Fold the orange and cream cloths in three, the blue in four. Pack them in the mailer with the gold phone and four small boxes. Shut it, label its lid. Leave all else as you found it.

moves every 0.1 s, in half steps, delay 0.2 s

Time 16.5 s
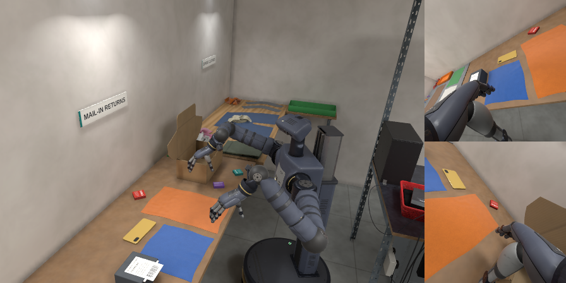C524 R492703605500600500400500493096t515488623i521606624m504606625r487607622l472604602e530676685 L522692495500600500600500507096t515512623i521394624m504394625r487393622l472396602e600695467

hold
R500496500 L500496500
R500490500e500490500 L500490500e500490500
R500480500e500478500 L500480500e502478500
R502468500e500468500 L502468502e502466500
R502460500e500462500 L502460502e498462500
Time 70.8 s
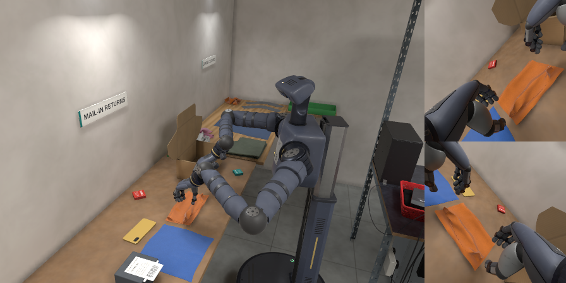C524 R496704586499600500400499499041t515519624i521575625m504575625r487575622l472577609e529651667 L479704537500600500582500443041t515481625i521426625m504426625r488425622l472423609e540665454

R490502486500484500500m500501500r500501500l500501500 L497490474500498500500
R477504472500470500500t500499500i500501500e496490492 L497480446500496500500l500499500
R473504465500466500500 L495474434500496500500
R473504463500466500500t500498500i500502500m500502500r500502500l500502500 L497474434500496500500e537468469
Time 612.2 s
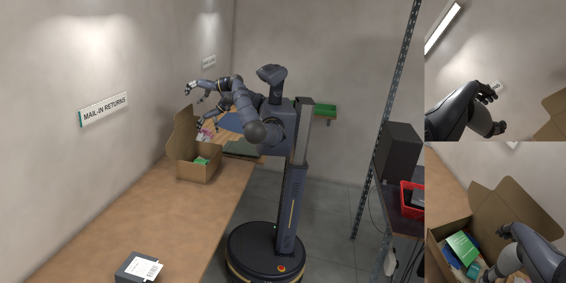C524 R499671667492600499401491494096t515491624i521602625m504602626r488603622l472599605e522622750 L482605609440579513577561483050t515486625i521421626m504420625r488420622l473418609e547615526

hold
B500500499
B500500494
B500500486
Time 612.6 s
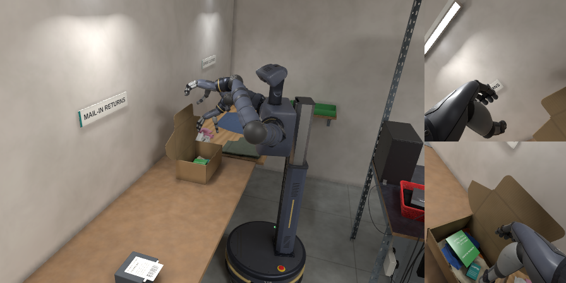C524 R499671667492600499401492494096t515491624i521602625m504602626r488603622l472599605e522622750 L481605609440579513577561483050t515486625i521421626m504420625r488420622l473418609e547615526

B500500476
R500498504 L500498504 B500500467
B500500459
B500500452
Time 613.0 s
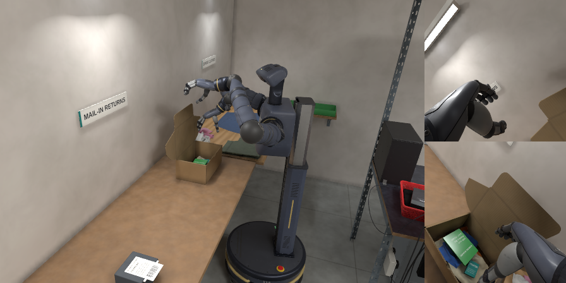C524 R500671670492600499400492497096t515491624i521602625m504602626r488603622l472599605e526622753 L480605613441579515577561480050t515486625i521421626m504420625r488420622l473418609e542615528

L500500502 B500500445
L500500502 B500500439
R502500502 B500500433
R502500502500502500500 B500500428
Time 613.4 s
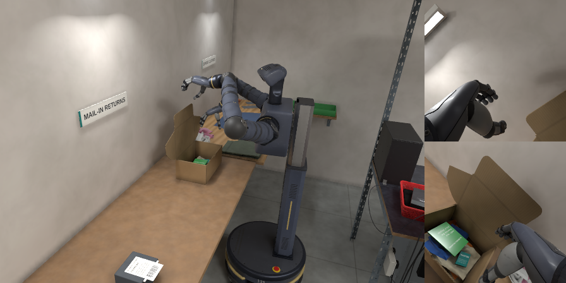C524 R505671687492600501401492514096t515491624i521602625m504602626r488603622l472599605e546622766 L475605634444579525572561468050t515486625i521421626m504420625r488420622l473418609e520615542

R502500502 B500500424
B500500421
B500500419
L502500502 B500500418
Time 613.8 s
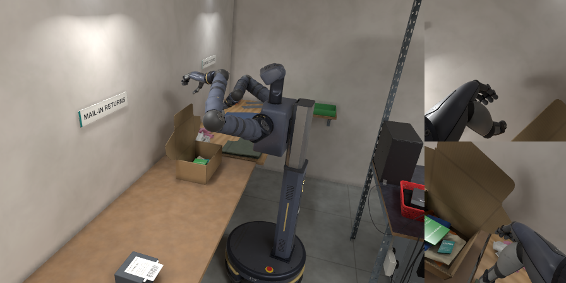C524 R515671708492600503407492536096t515491624i521602625m504602626r488603622l472599605e574622775 L475605663451579536564561453050t515486625i521421626m504420625r488420622l473418609e498615563

B500500418
B500500419
B500500420
L500498498 B500500423
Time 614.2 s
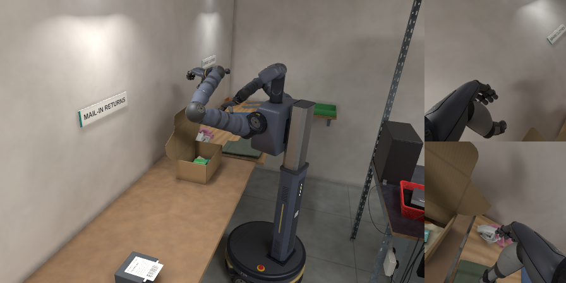C524 R530671725493600504417492555096t515491624i521602625m504602626r488603622l472599605e597622778 L481605690460579546552561440050t515486625i521421626m504420625r488420622l473418609e483615584

B500500427
B500500432
B500500438
B500500444
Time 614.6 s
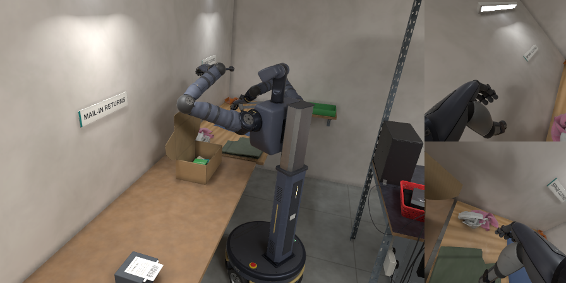C524 R551671741494600506434492574096t515491624i521602625m504602626r488603622l472599605e634622774 L495605720473579555535561429050t515486625i521421626m504420625r488420622l473418609e470615620

B500500451
B500500458
R498500500 L498500498 B500500467
B500500475
